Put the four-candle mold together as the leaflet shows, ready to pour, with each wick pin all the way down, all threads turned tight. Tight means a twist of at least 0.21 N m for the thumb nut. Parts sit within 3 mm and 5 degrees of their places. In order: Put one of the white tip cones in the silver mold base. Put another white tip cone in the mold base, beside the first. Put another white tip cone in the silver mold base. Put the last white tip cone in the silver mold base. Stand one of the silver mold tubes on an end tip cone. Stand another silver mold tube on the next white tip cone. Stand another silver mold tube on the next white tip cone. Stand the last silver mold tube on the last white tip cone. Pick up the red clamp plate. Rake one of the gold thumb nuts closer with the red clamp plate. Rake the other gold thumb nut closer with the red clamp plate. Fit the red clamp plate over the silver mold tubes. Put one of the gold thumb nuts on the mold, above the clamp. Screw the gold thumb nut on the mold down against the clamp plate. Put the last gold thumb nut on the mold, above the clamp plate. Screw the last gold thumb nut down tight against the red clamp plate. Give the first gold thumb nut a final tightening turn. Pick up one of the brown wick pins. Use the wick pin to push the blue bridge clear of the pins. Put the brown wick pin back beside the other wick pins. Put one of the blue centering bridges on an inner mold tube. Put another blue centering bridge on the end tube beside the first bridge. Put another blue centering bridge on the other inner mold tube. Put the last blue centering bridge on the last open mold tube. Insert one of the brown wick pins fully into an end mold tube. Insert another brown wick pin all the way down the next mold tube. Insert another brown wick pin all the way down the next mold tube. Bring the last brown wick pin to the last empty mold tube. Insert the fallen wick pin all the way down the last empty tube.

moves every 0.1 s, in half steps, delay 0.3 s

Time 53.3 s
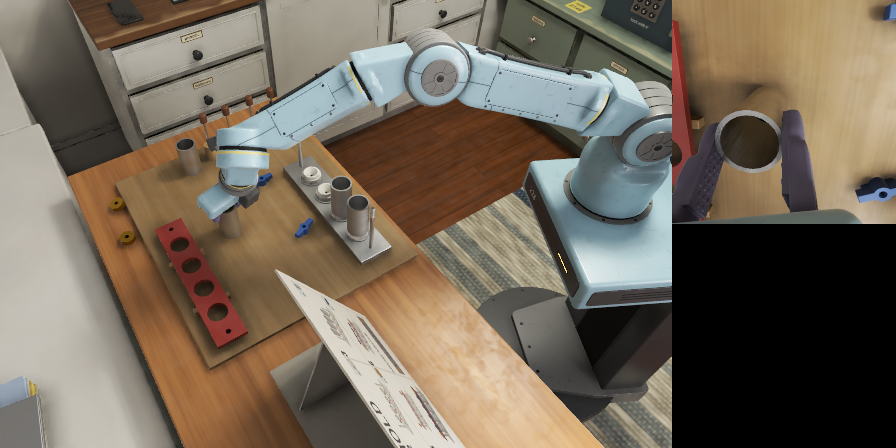C550 R448696424474594524568500574041e536621430

R578482538498476499500e549418557
R581484540501474498500e553424558
R585484542501472498500e555428554
R586484541498472499500e557434548
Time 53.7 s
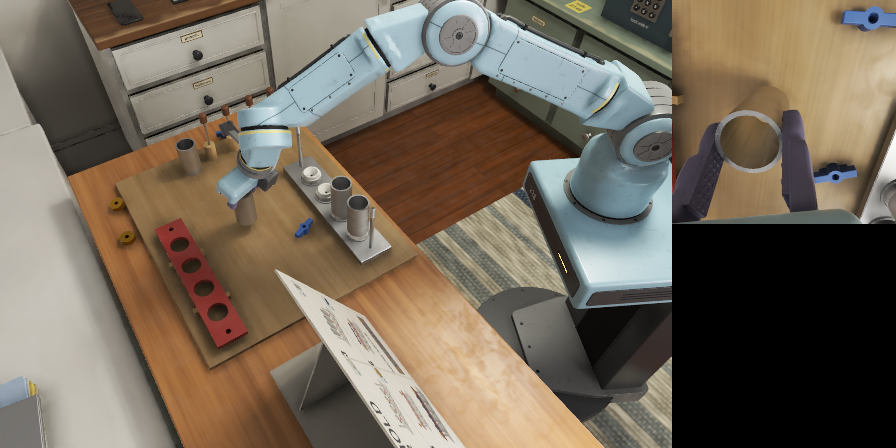C550 R457690428472594520558500581041e543605437

R586486541498472499500e560440548
R581486540501474498500
R576488537501476498500
R552500526498482499500
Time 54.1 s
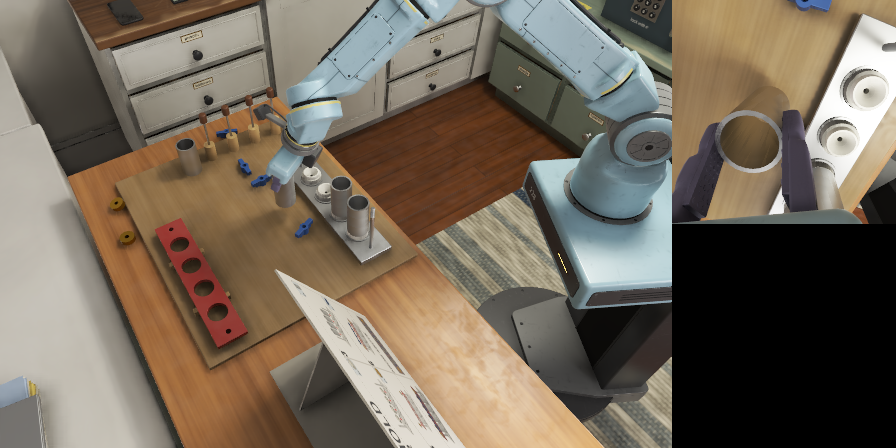C550 R476686438468594514540500592041e556589449

R526514514498490499500
R508516505
R502508501
hold
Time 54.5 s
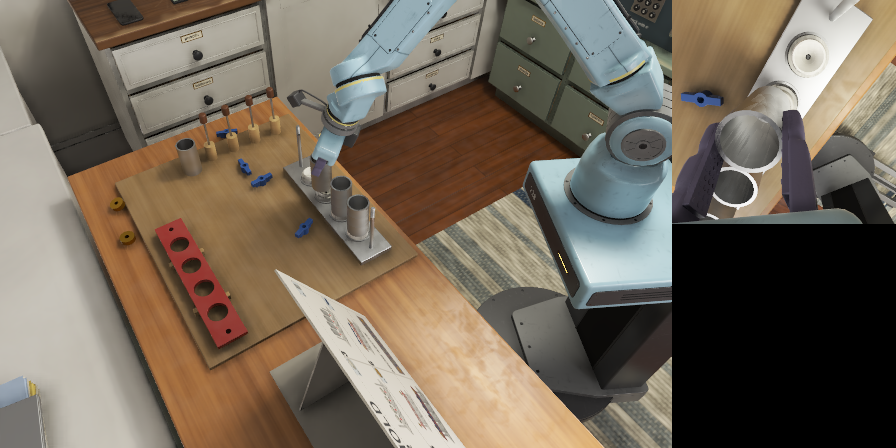C550 R491684445466594508523500597041e566579457

hold
R497504501501500503500
R497510501
R500512500
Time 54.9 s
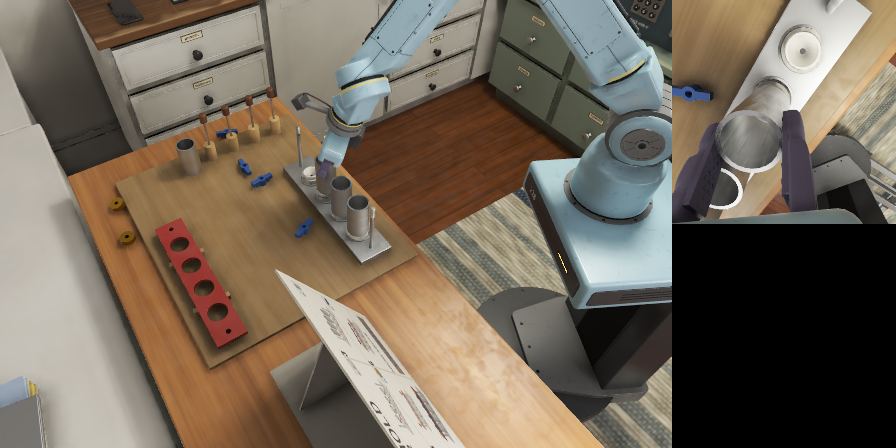C550 R493686446467594508522500598041e566580457

R500512500
R499510502
R499510502500500500510
R502506501500500500508
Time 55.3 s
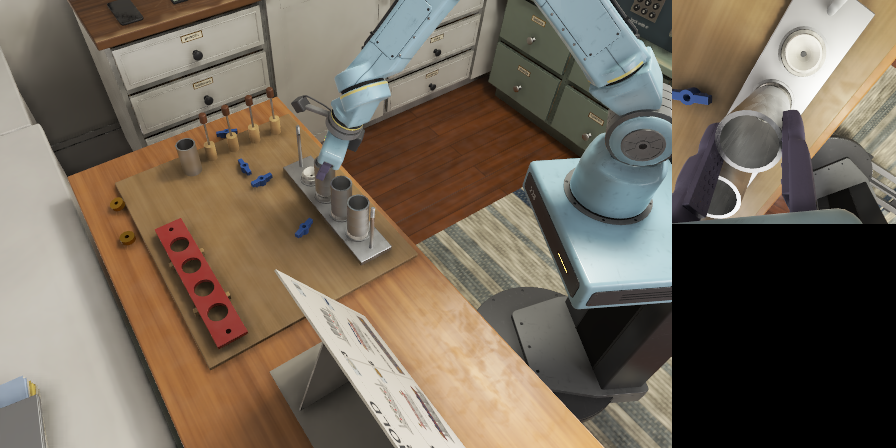C550 R492688446466594508522500598041e565580456

hold
R500502500
hold
hold
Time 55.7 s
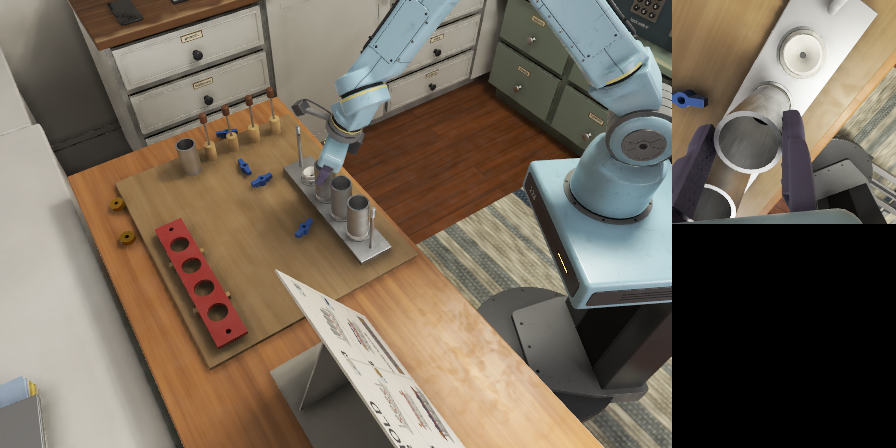C550 R492690446466594508522500598051e564581456

hold
R500496500
R501488503
R501470503
R499448502
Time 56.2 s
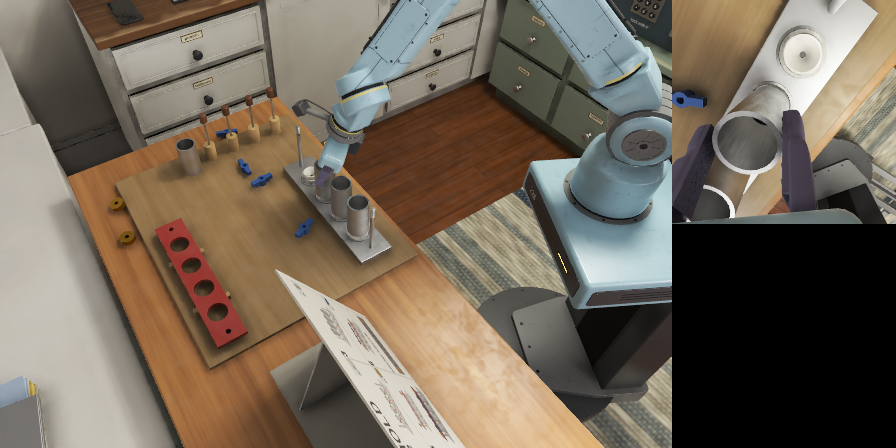C550 R492690446466594508522500598049e564581456

R493422503501500503500
R482410505501502506506
R450432515505506510500
R416464527506508516500
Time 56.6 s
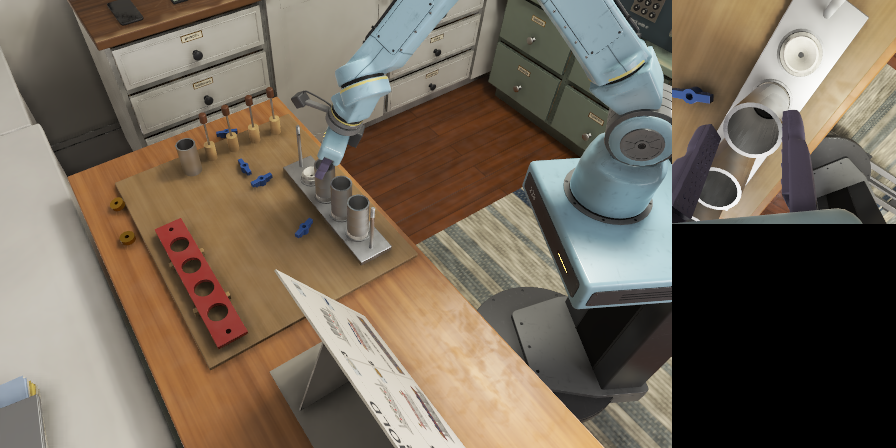C550 R492684447466594508521500598049e568579457

R399494532508508521500
R395502535508510524500
R394506532508510524500
R393508534508510524500
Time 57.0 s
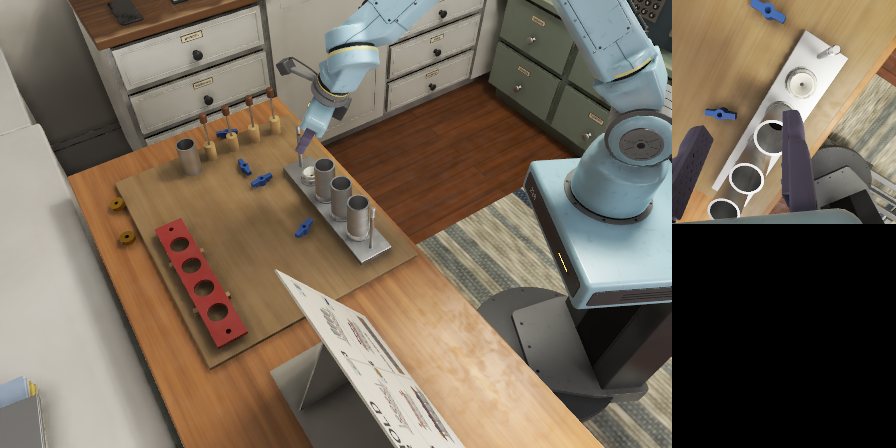C550 R482669450459590512525499597055e570577458

R395508535510510525500
R395508535511510524500
R393508534509510523500
R397508534508508524500
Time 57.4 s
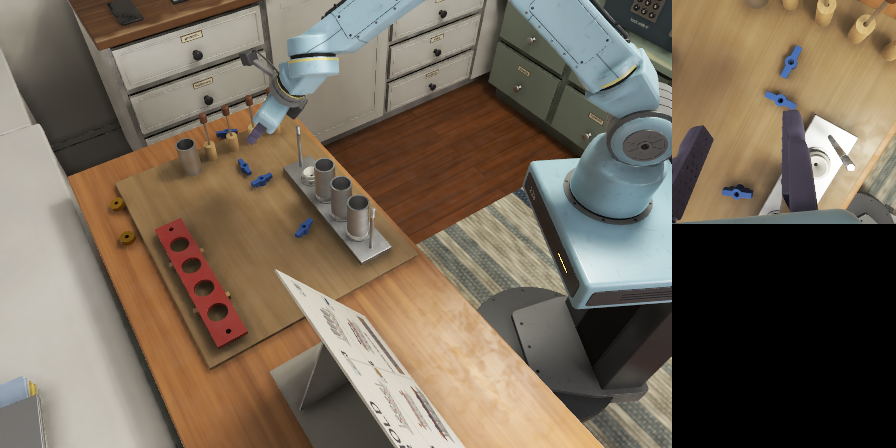C550 R461670456447582519532498595055e558587454

R402510530508508524500
R411514528508508521500
R426532524508506517500
R444562517506504513500
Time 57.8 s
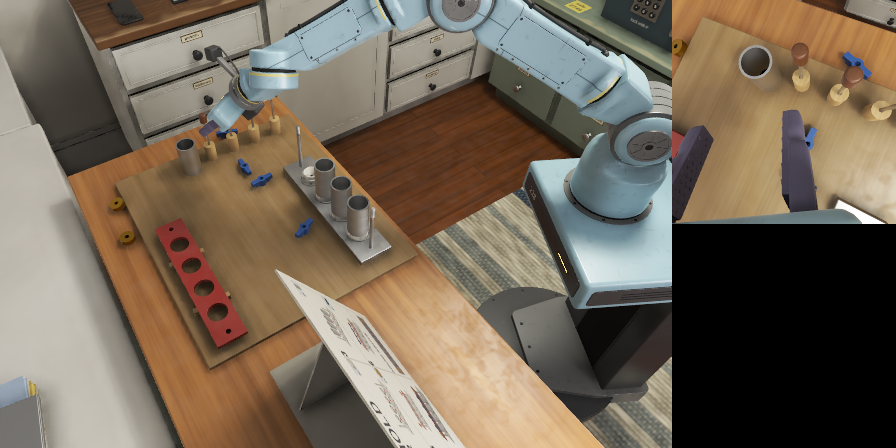C550 R436672465434569530540499591055e545604450

R466570509504502509500
R486556503
R497528501
R498514499502500501500
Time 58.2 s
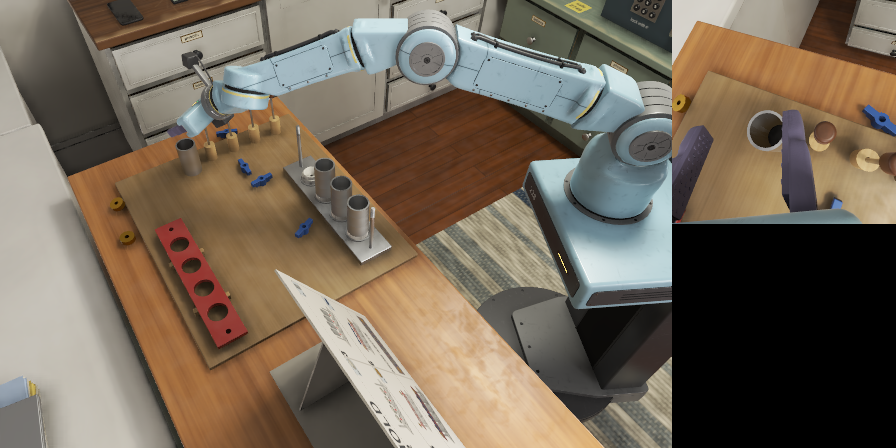C550 R421677469429560536545500589055e535627448

hold
hold
R500500500
R501510498
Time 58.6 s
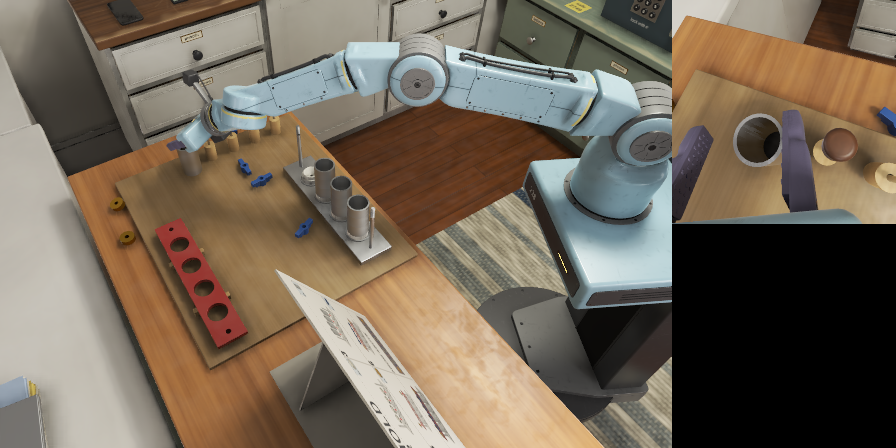C550 R418687470427557537546500589055e534634447

R499518497498500499497
R499526497
R500532500
R499528497
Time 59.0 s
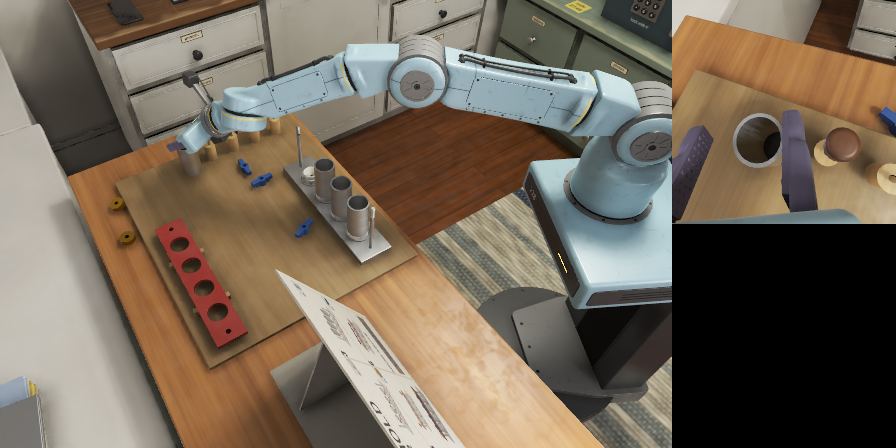C550 R418688470427557538546500589055e533635446

R498520496
R498512499
hold
hold
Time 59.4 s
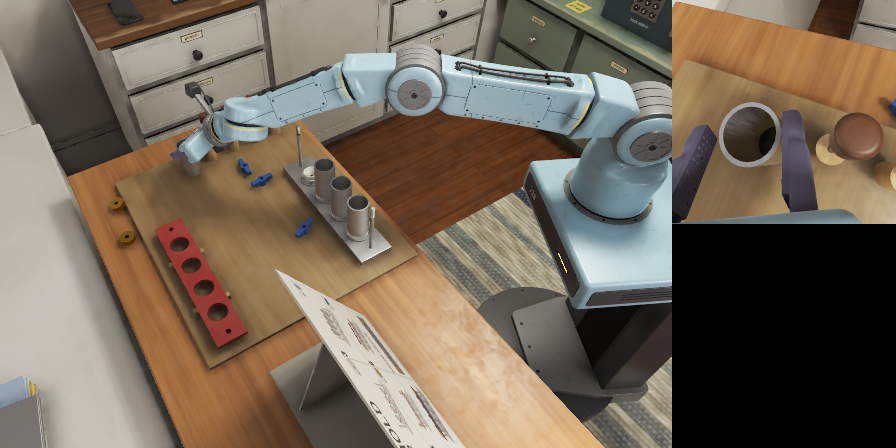C550 R418694469427558537546500589052e533639446

R500498500500500500481
hold
hold
hold
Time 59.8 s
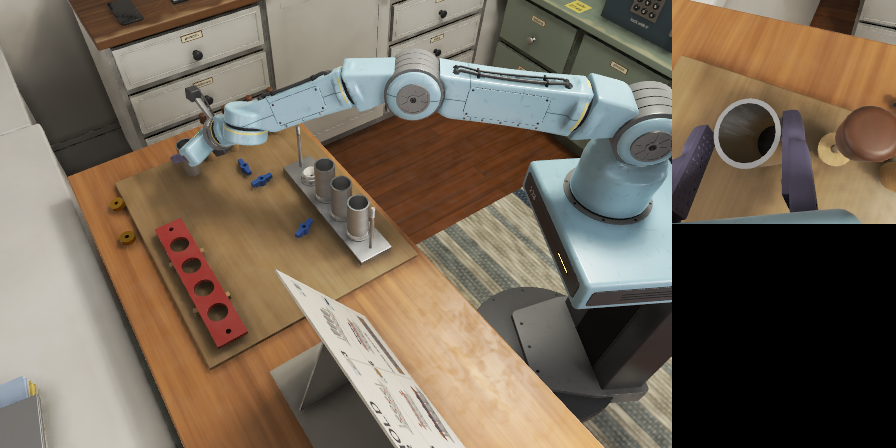C550 R418696469427558537546500589052e532640446

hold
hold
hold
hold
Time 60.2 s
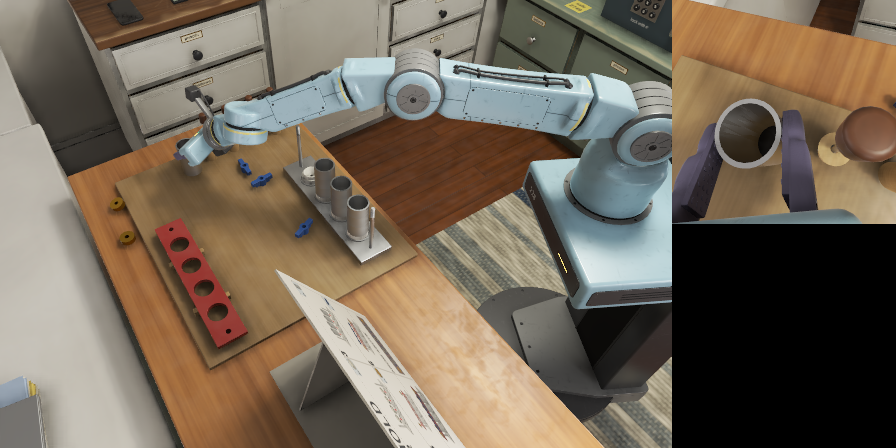C550 R418696469427558537546500589041e532640446

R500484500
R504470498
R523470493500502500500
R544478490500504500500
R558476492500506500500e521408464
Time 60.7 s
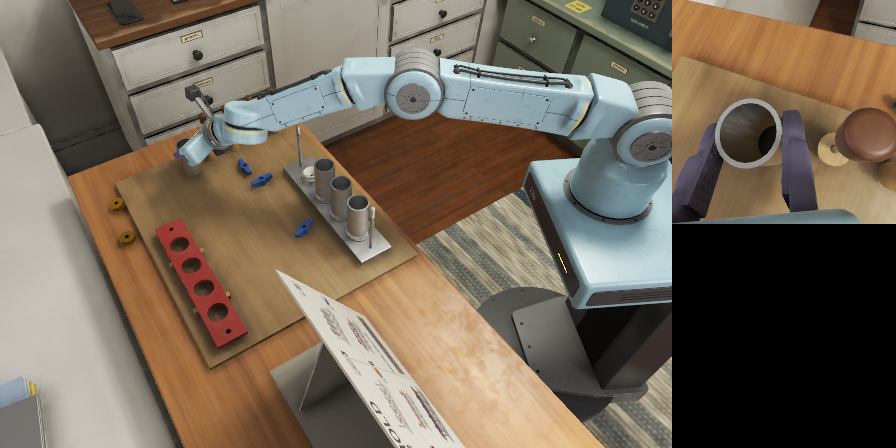C550 R417694469427558537546500589041e533639446

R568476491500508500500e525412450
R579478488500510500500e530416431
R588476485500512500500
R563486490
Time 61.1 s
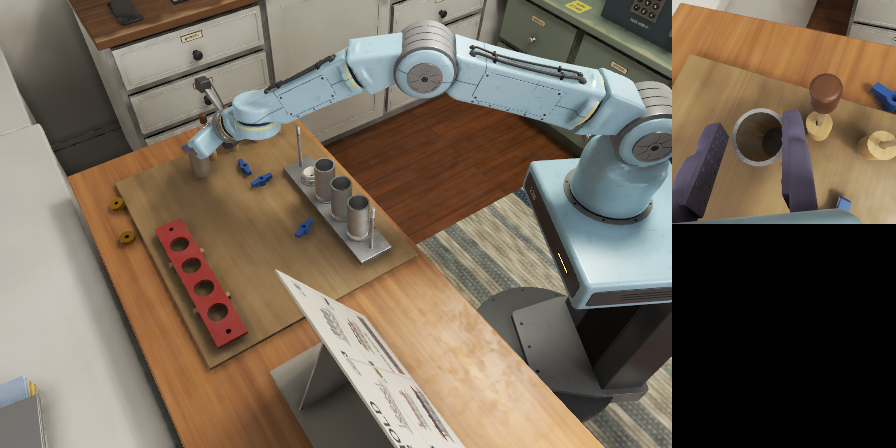C550 R426688468428557539548500588042e536623441

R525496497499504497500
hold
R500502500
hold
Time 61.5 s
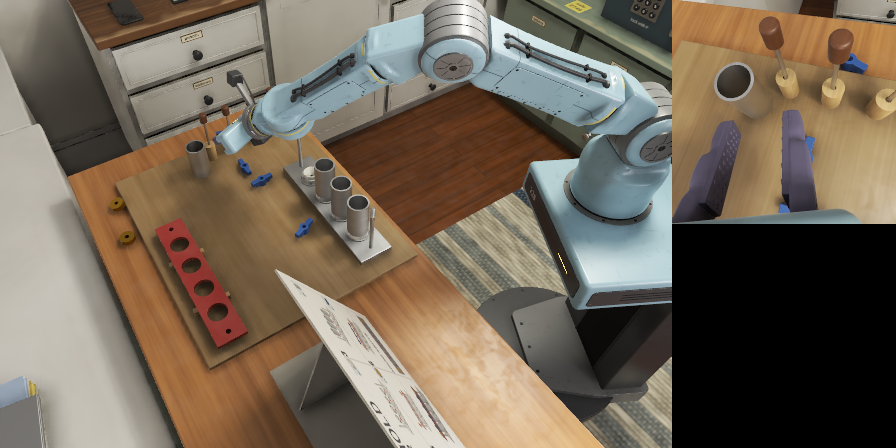C550 R440683465430557543553500585033e542607426

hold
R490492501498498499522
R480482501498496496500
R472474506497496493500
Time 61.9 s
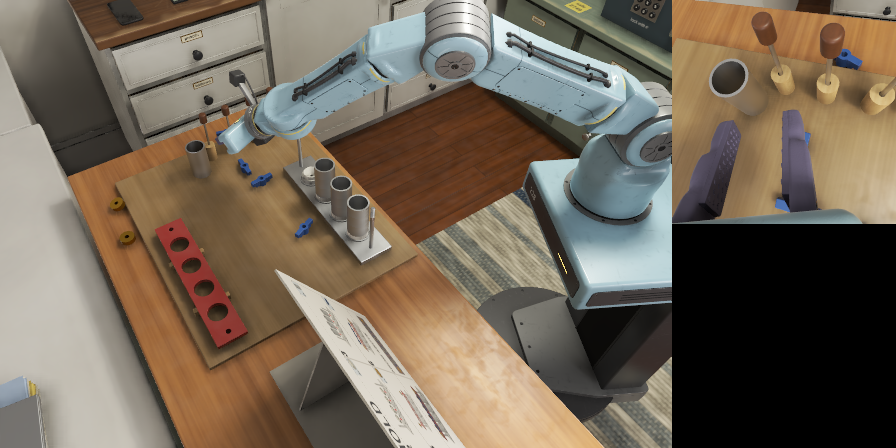C550 R442683465431558544554500584033e542607427

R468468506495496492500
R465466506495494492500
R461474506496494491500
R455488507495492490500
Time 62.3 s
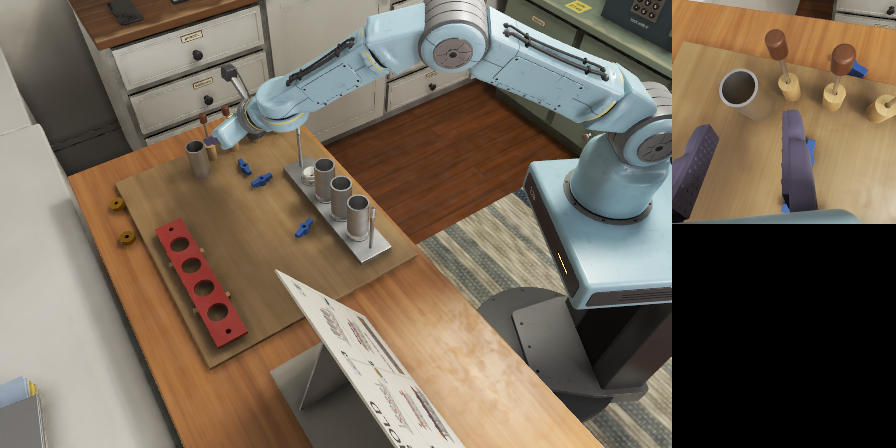C550 R438680466432560542552500585055e542607434

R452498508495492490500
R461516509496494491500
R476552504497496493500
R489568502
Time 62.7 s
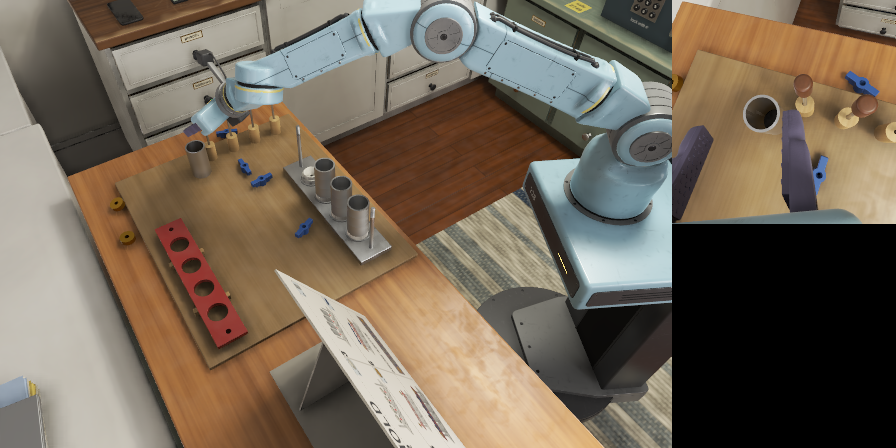C550 R429675467435567536549500587055e540613447

R496554502500498500500
R500528500
R500512500
hold
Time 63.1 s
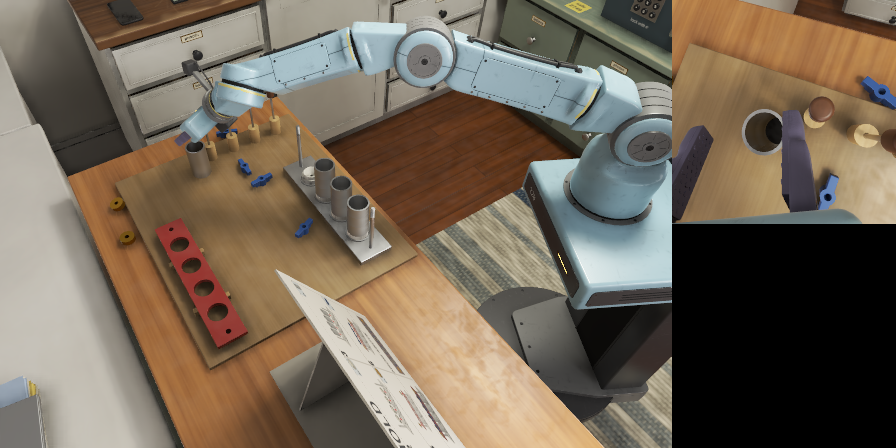C550 R424684468438571533546500589055e535628450

hold
hold
R498508499
R499518497500500500497
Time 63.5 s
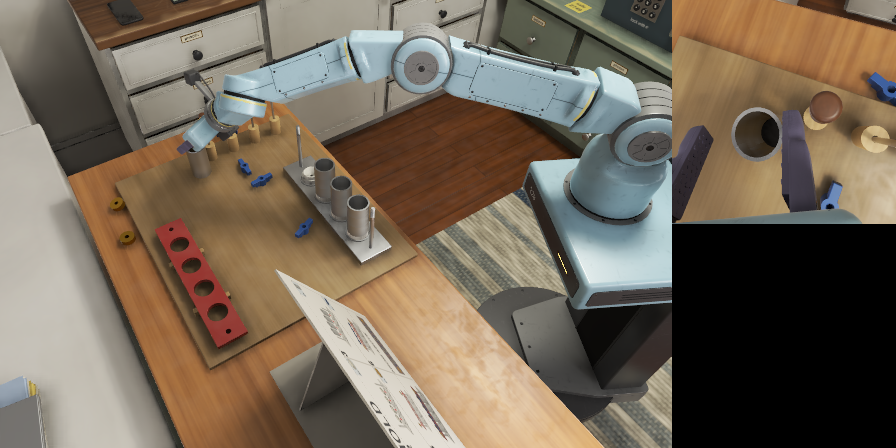C550 R424688468437571532546500589055e535630450

R499528497
R498528499
R497526498
R498522496
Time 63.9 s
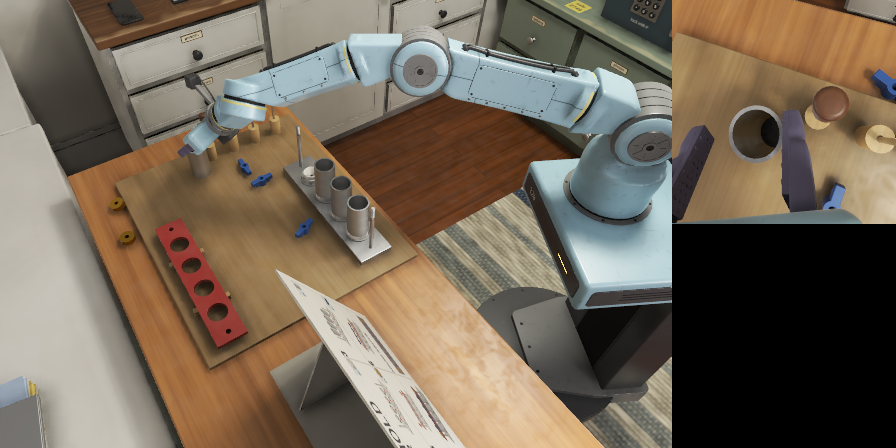C550 R424691468437571532546500589052e535631450

hold
hold
R500502500
R500502500500500500481
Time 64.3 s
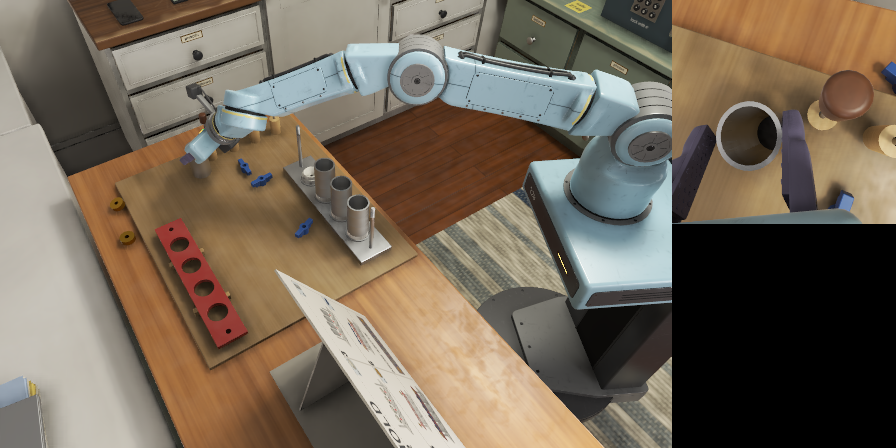C550 R423696467437571533546500589052e534635449

hold
hold
hold
hold
hold
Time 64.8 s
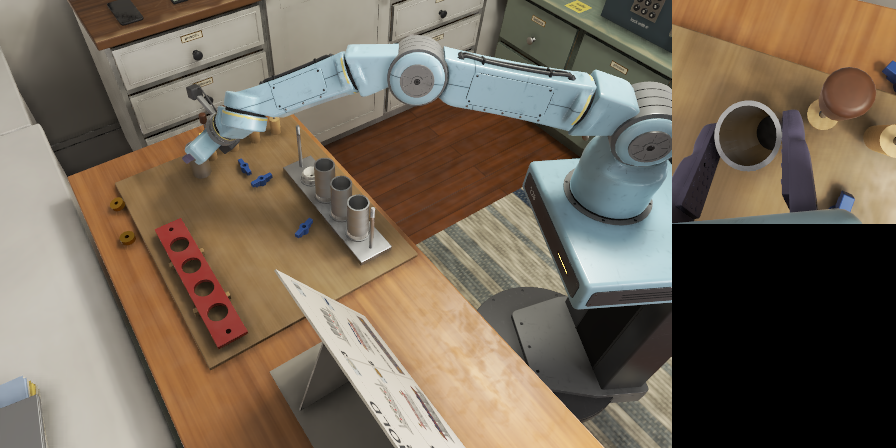C550 R423696467437571533546500589041e534635449

hold
hold
R502484501498502499500
R506468499498506499500
R530462493498514499500e515438495
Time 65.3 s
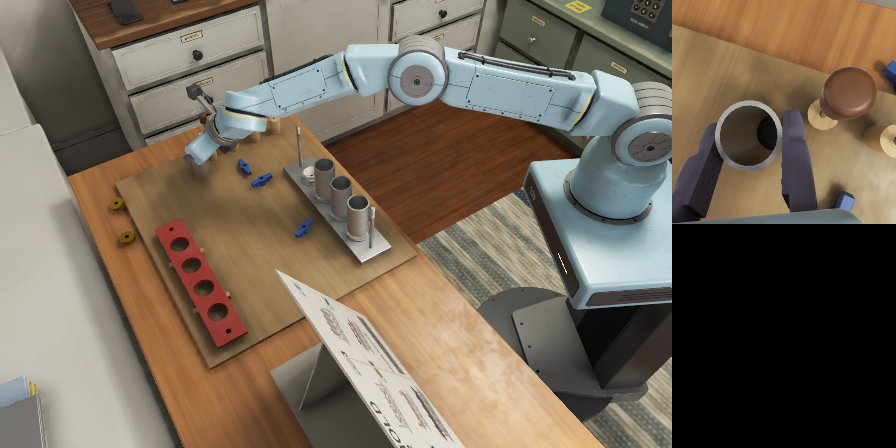C550 R423696467437571533546500589041e534635449

R555470488498524499500
R575472486498530499500
R586472484498534496500
R596470483498538496500
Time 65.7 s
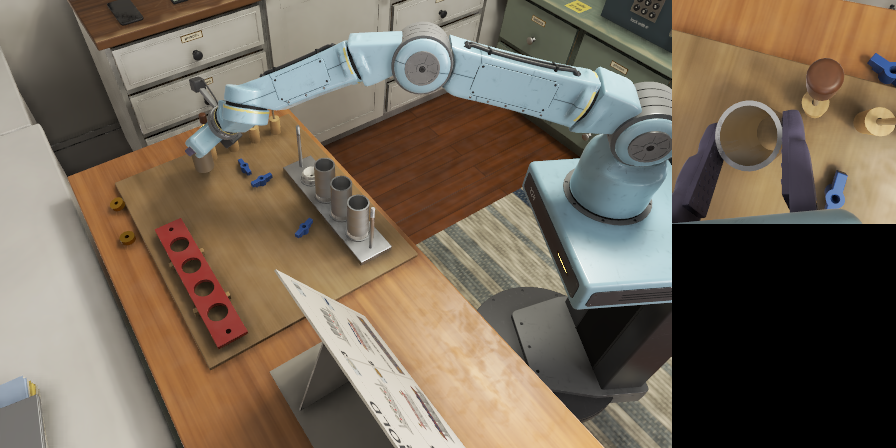C550 R428690467440572536552500585041e535629449

R597470481497540498500
R597472481497540498500
R597472481498538496500
R598470480499538497500
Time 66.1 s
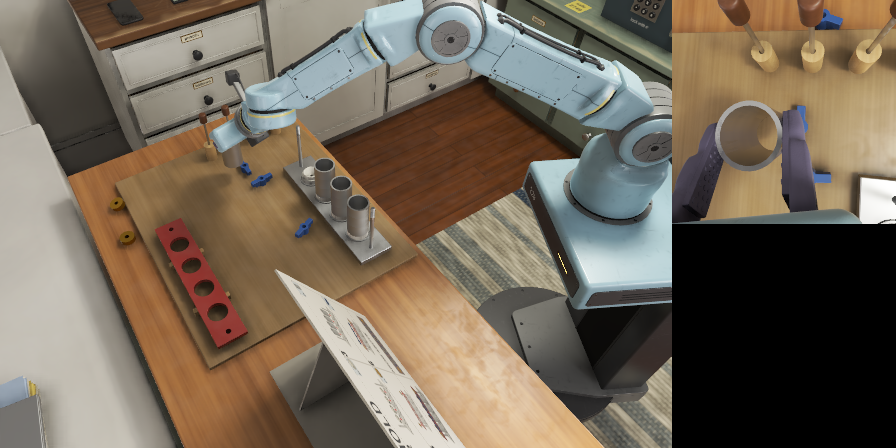C550 R447684463452573549573501569041e542608439

R599470478498540499500
R594476479497540498500
R587484482499538497500
R575504484502538497500
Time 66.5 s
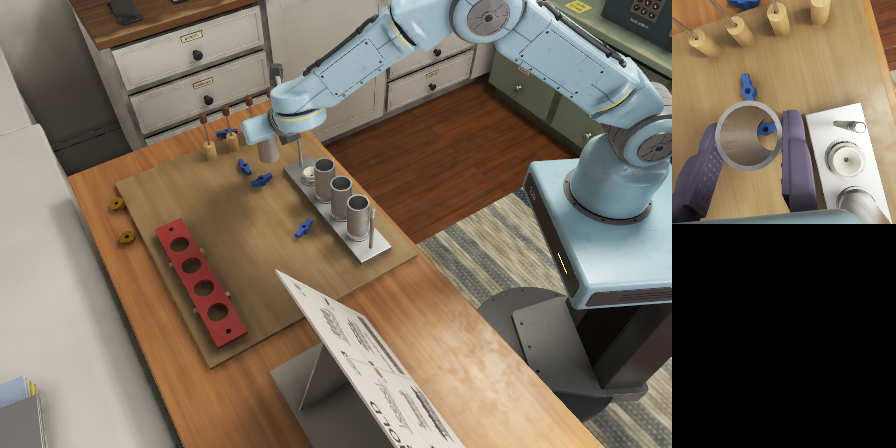C550 R466678460467574558587501549041e551593430

R552536488506536499500
R531554496509530501500
R514550497507520500500
R504532498504512500500
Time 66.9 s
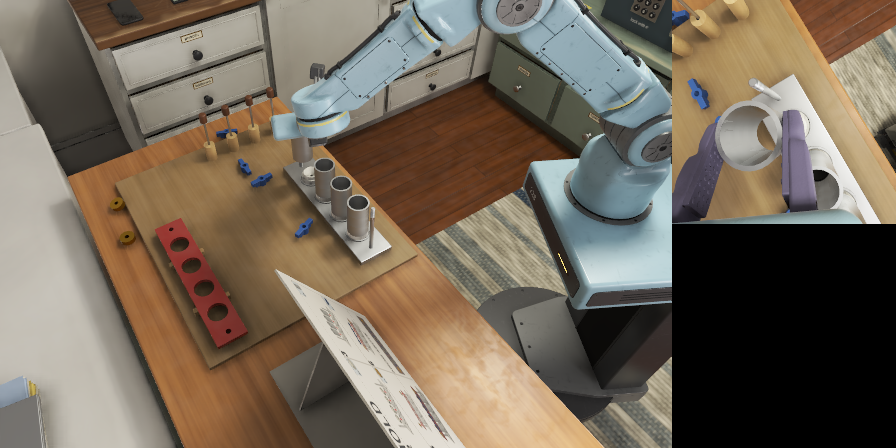C550 R485675456485574565598500522041e557586424

R500514500
R500504500
hold
hold
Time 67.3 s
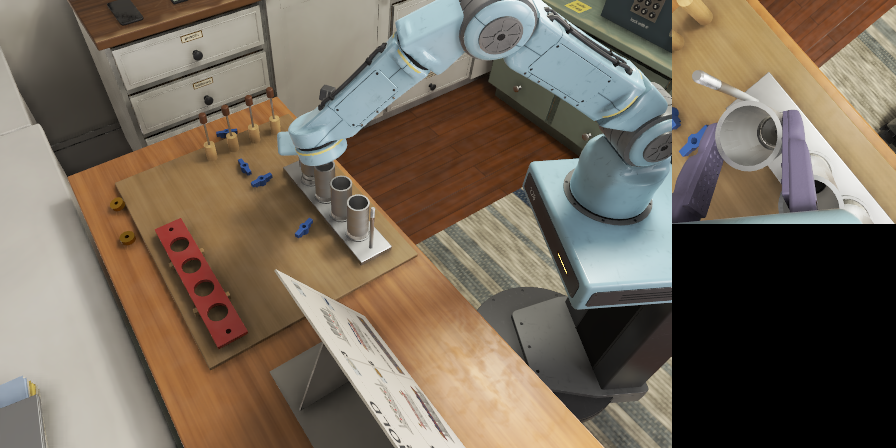C550 R489685455497571571600500505041e552593419

R499506502501500498500
R499510502
R499512502
R500512500502498501500
R500512500
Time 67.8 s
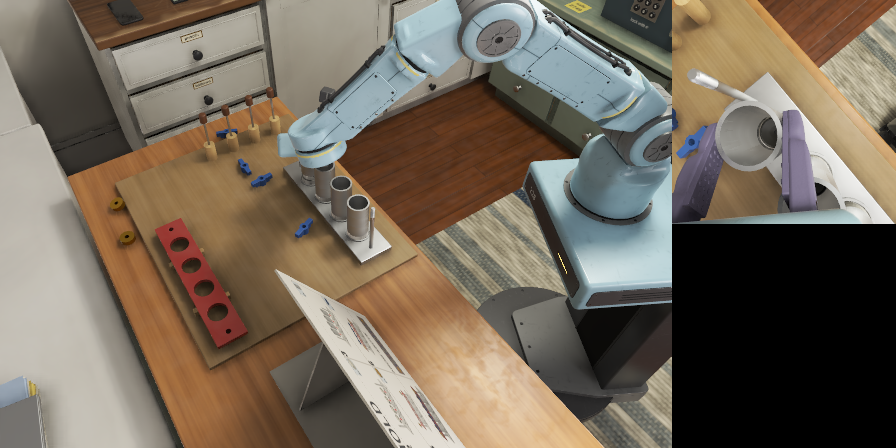C550 R489686455497571571600499505041e551594419

R501512498500500500510
R500506500500500500508
R500502500500500500500
hold
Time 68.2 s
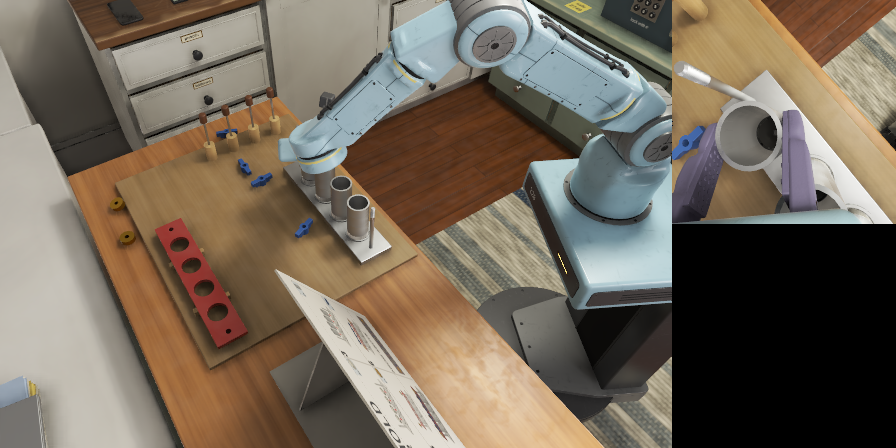C550 R489689455496570571600500506041e550596419

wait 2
R503496499
R503490499
R502470501
R500448500
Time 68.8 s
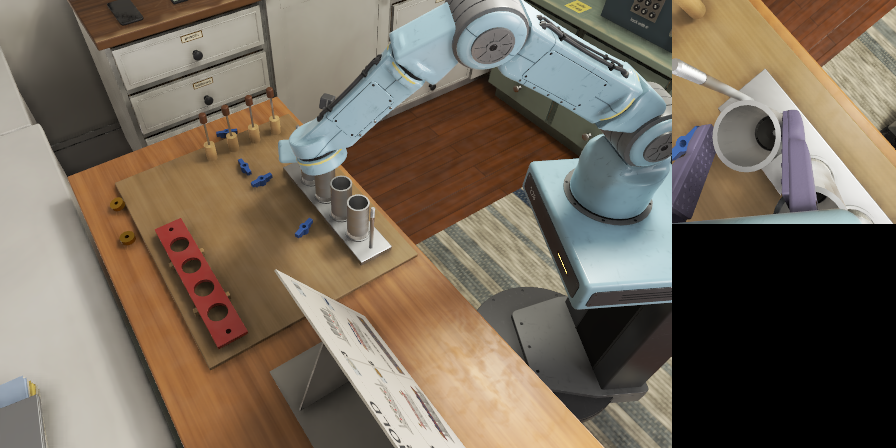C550 R489689455497570571600500505049e550596419

R496424495e529460511
R489414484500496500520
R469448459498490503500
R450492430498484506500
